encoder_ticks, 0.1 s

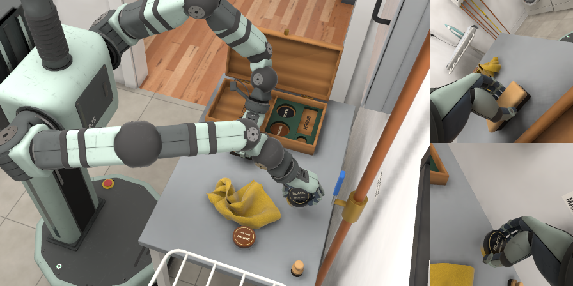R joints 115 -2 47 60 38 -13 -32, 663 -1 89, 0 -1 -100, 96 29 0, 50, tips 13 5 105, 18 67 105, 3 68 105, -10 63 102. L joints 128 0 -15 95 -56 -28 -72, 479 138 36, 0 1 -100, 3 100 1, 35, tips 13 -14 105, 18 -62 105, 3 -61 105, -11 -61 102. Torso joints 590. Base. Camera 659 -640 1049, -20 59 -78, 94 33 1
3357,2023,2579,2727,2477,1901,1686,50,13,5,105,18,67,105,3,68,105,-10,63,102,3509,2053,1881,3129,1414,1724,1234,35,13,-14,105,18,-62,105,3,-61,105,-11,-61,102,590,0,0,2048

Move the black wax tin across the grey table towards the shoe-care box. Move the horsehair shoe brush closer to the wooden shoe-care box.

3263,1946,2534,2557,2446,1859,1661,35,13,23,103,17,57,104,3,63,104,-10,63,102,3509,2052,1880,3130,1414,1724,1234,20,14,-31,101,18,-52,103,3,-56,104,-10,-58,102,590,0,0,2048
